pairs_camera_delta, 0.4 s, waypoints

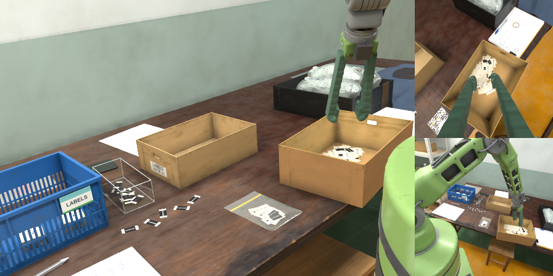R 353 -66 1017, 11 71 69, 99 -6 -10, 47. Camera 1282, -9 -92 -37

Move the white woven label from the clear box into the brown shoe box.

position x=-9 y=-38 z=-59 rotation rx=-0.6 ry=+0.1 rz=+0.0 grip=+53
